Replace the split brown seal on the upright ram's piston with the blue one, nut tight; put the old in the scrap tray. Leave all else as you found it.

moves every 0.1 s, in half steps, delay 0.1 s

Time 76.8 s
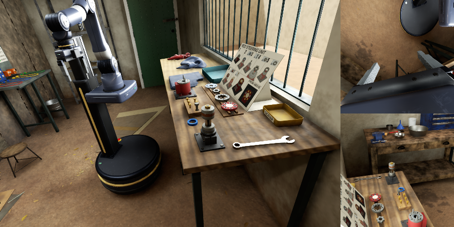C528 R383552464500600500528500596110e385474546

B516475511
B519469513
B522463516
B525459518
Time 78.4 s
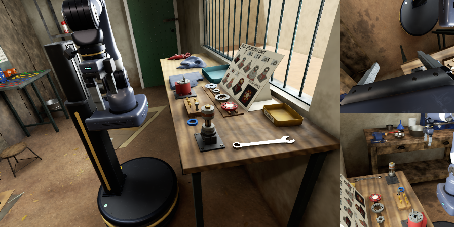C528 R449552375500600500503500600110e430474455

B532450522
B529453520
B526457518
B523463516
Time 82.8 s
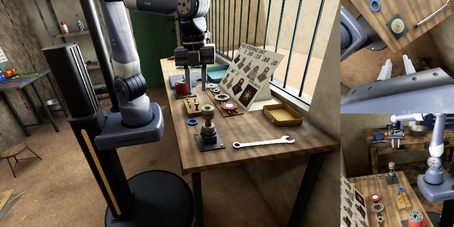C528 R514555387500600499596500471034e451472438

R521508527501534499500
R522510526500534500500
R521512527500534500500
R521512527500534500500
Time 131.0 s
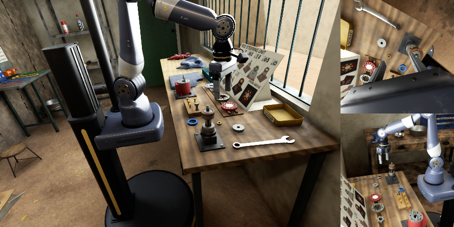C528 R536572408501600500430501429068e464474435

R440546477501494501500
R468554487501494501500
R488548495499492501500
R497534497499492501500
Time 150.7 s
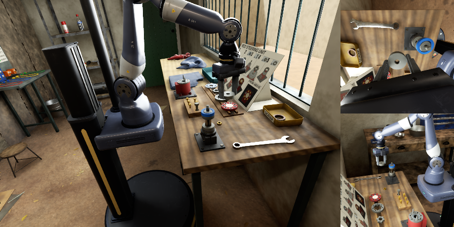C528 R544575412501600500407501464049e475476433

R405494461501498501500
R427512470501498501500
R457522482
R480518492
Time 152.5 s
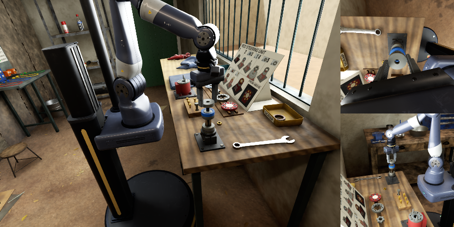C528 R525578404500600500407500463049e461473434

R500516500
R500518500
R500518500
R499516499
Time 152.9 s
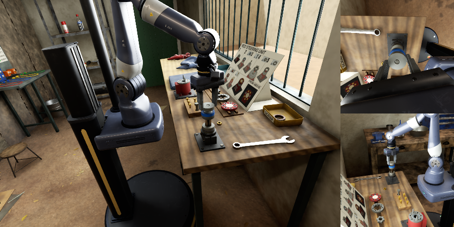C528 R525582404500600500407500463049e463474433

R499512499
R500506500
hold
hold
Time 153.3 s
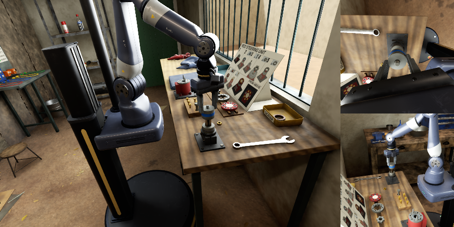C528 R525584404500600500407500463049e465474433

R500504500500500500511
hold
hold
hold
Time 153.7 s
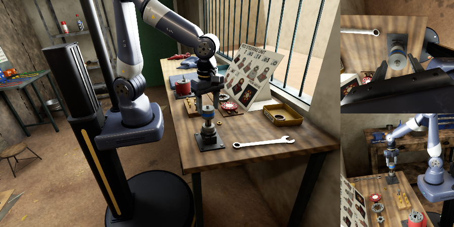C528 R525585404500600500407500463060e465474432

R499494499
R499486499
R500476500
R500468500
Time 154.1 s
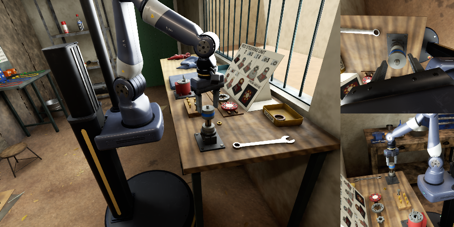C528 R525583404500600500407500463060e464474433

R505462507500502500475
R514456521
R529466543
R541486565
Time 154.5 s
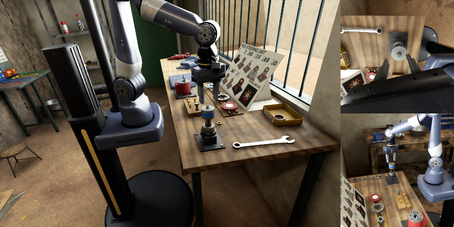C528 R528574409500600500407500464041e460473436

R548508574500502500500
R548528574
R544550568
R535568557
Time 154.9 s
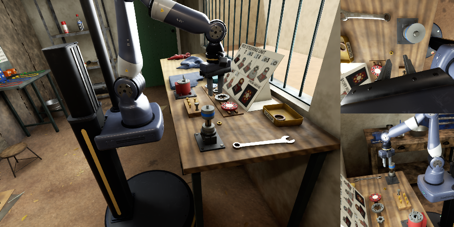C528 R538579425500600499407500464035e469475437

R527582544
R520588529501502499500
R512594519
R508594512
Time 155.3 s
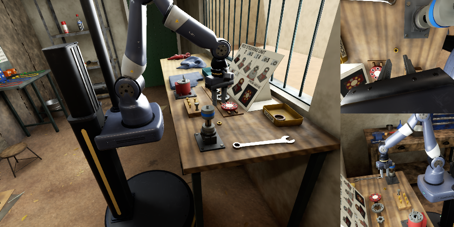C528 R543599432500600500406500465035e484480438

R503582508
R500558503
R497536500500502500500
R499514499
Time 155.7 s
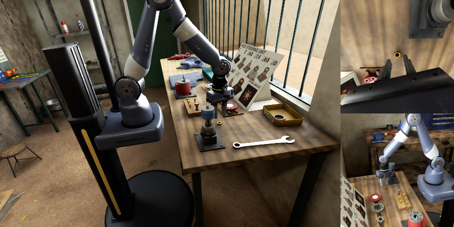C528 R544612433500600500406500465035e493485437

hold
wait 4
R497498500
hold
hold
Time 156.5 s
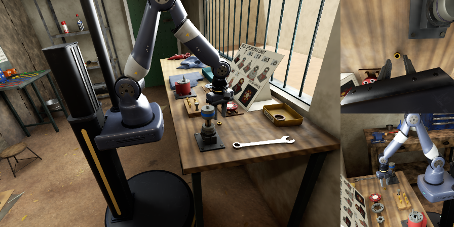C528 R544613433500600500406500466035e495485437

hold
R500512500500504500500
R500524500500510500500
R500530500500512500500
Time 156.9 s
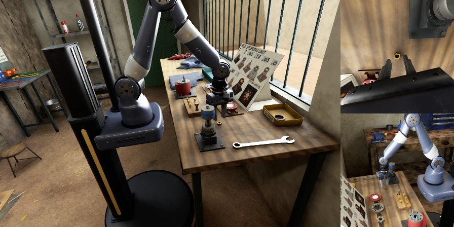C528 R544615434500600500405500468035e496486437

R499530499500512500500
R499526499
R499516499
R499508499
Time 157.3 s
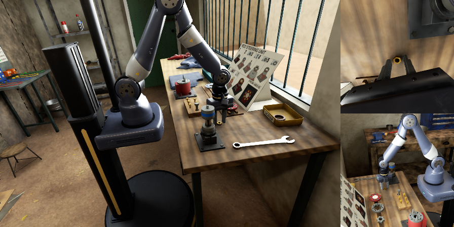C528 R544621433499600500403499475035e501489437

hold
hold
R500498500500500500466
hold
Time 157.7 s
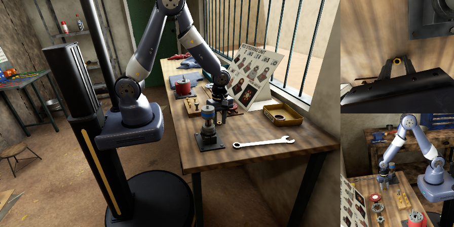C528 R544622433499600500403499475035e501490437

hold
hold
hold
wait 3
R497488500
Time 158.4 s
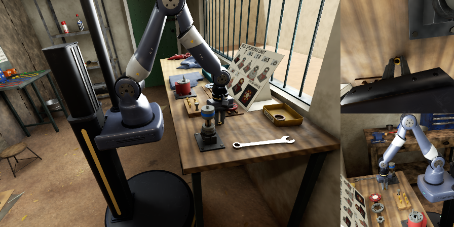C528 R544622433499600500403499475019e501490437

R497474500501498499500
R499456499501496499500
R500438497500496500500
R497418494500496500500
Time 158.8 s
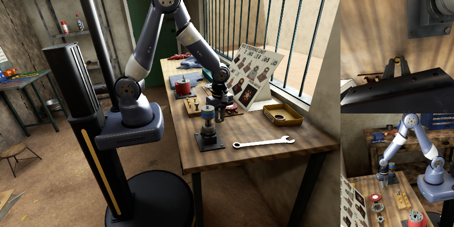C528 R544616433500600501404500473019e497487437

R493404490500496500500
R488398483500494500500
R485398478
R479406467499496501500
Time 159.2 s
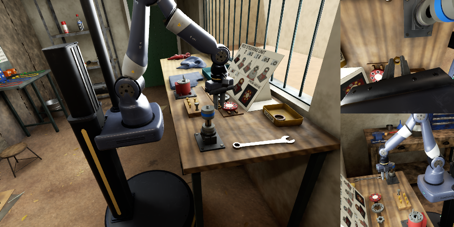C528 R542596431501600500405501470019e481479437

R471414457499494501500
R461430442
R455444428500496500500
R449470420501494501500
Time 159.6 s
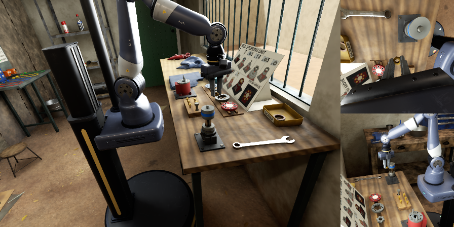C528 R535576420500600500406500466019e463473437

R447492419499494501500
R459514438499496501500
R476524464
R491520483
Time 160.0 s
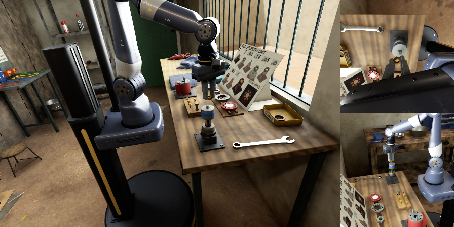C528 R526574406500600501407500463019e459473436

R497508494
hold
hold
R500504500
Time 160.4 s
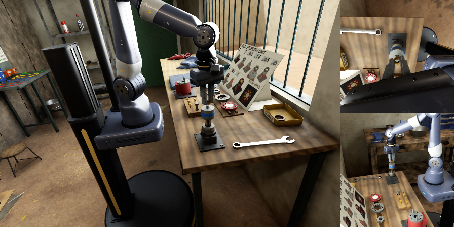C528 R525577404500600500407500463019e460473435

R500508500
R500510500
R500508500
R499510499
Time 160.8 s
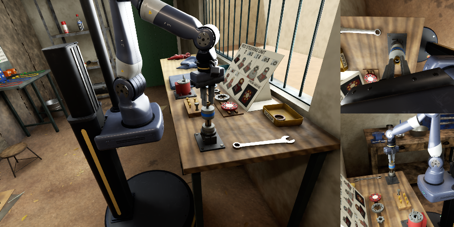C528 R525578404500600500407500463019e461473434

R499510499
hold
hold
R499502499500546500500
